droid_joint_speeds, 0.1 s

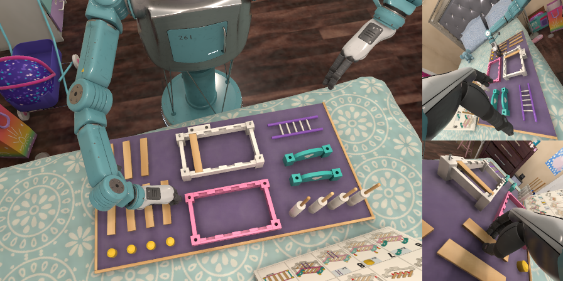R joints 86 23 -56 43 94 -81 -77, 669 -191 27, 0 0 -100, 3 100 0, 20, tips 15 29 124, 24 63 125, 6 63 125. L joints 98 77 -48 105 113 -88 -23, 488 341 287, 0 0 -100, -54 84 0, 96, tips 15 12 123, 24 -105 124, 6 -106 125. Torso joints 122. Base. Camera 916 -65 876, -45 5 -89, 18 98 -3

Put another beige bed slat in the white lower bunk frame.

[0.03, 0.03, 0.01, 0.08, 0.00, -0.04, 0.08, 0.95, 0.000, 0.000, 0.000, 0.000, 0.000, 0.000, 0.000, 0.000, 0.000, 0.00, 0.00, 0.00, 0.00, 0.00, 0.00, 0.00, 0.00, 0.000, 0.000, 0.000, 0.000, 0.000, 0.000, 0.000, 0.000, 0.000, 0.000, 0.000, 0.000, 0.00]
